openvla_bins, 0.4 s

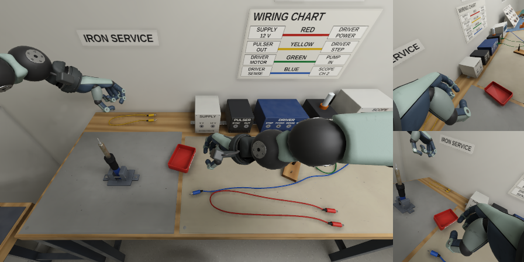R 24 75 464, -50 65 58, -11 -71 70, 12, tips 14 22 90, 15 57 92, 5 37 62, -9 33 55. L -233 -71 506, 39 77 51, -44 64 -63, 11, tips 14 -23 91, 14 -56 92, 6 -37 62, -8 -34 55. Base. Head 0 45. Camera 569, 0 -70 -71

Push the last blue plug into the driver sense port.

132 146 146 128 122 121 38 128 128 128 128 128 128 128 128 128 128 128 128 127 128 128 128 128 128 36 128 128 128 128 128 128 128 128 128 128 128 128 128 128 128 128 128
